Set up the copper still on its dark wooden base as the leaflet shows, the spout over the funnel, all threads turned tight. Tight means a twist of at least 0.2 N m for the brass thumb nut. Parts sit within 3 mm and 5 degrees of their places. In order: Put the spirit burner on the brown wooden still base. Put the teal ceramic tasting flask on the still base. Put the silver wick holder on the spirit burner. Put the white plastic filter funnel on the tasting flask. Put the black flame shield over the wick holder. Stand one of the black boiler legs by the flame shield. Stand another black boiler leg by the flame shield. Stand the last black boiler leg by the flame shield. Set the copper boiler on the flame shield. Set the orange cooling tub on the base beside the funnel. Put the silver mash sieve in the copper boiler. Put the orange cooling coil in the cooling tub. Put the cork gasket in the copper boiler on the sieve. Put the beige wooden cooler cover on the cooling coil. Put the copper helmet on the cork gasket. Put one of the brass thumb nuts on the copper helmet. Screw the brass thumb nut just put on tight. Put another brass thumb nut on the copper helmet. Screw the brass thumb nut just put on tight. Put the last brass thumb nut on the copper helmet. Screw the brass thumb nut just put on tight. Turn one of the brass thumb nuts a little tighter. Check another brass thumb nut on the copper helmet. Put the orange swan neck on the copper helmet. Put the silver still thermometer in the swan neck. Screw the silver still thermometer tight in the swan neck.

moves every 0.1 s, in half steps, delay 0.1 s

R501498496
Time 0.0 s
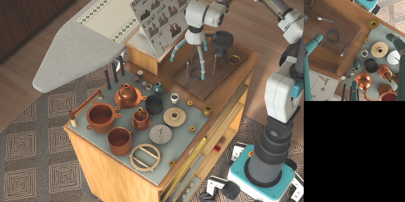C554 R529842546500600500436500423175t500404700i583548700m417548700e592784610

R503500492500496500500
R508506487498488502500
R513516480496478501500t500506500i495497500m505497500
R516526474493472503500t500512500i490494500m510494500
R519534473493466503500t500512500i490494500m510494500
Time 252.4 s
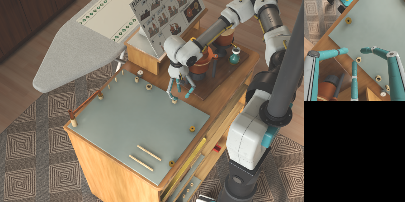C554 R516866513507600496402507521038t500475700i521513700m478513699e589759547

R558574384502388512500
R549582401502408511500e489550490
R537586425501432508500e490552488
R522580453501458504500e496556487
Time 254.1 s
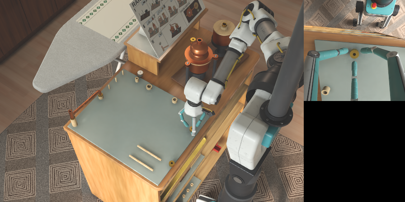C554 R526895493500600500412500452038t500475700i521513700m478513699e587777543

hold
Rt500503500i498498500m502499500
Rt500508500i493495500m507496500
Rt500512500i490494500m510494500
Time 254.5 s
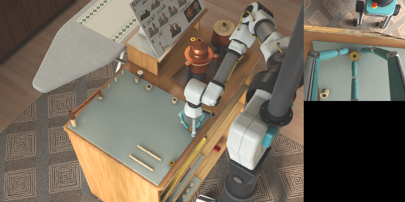C554 R526896493500600500412500452035t500477700i520512699m479512699e587778543

Rt500502500i498499500m502499500
Rt500505498i493496497m506496498
Rt500510496i487492494m513493495
Rt500513495i483490493m517490493
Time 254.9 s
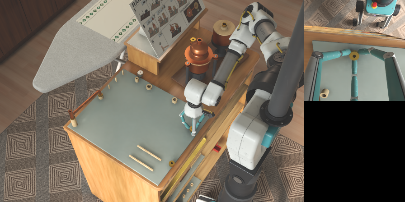C554 R526896493500600500412500452022t500483699i515509699m485509699e587778543

Ri485491494m515491494
hold
hold
R498478498
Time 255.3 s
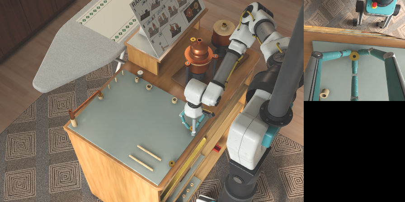C554 R526896493500600500412500452020t500484698i514508698m486509699e587778543

R500456500500498500500t500511497
R499424516500490500500
R500402536500476500500e537428518
R497394566500458500500
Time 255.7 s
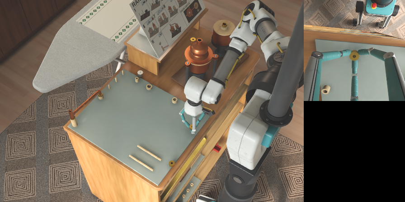C554 R526889494500600500413500450020t500484698i514508698m486509699e590772544

R495396590500442500500
R496402609500432500500
R495404615500426500500
R496404619502424500500
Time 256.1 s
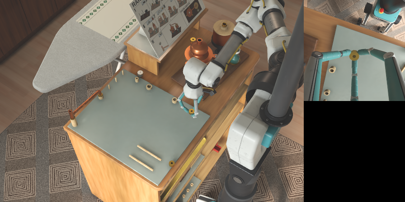C554 R525874508499600500432499427020t500484698i514508698m486509699e599758547

R494404619502424498500
R494404619502424498500
R494404619500424498500e543450495
R495404617500422500500
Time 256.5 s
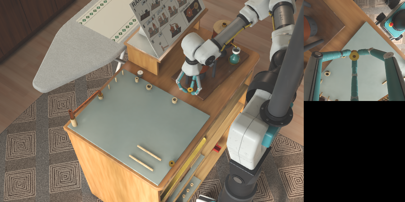C554 R524859528499600500467500406020t500484698i514508698m486509699e607749546

R494404619500422500500m514490494
R494404619502422500500
R495414615502426500500
R495456590502440500500e498484500
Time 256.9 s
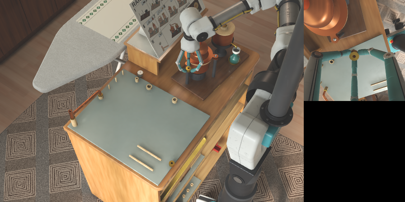C554 R523845547499600499508499400020t500484698i514508698m486508699e611744545

R497504564502456500500e488492502
R498536534e485506504
R499544516e483508503
R499532504e489508502
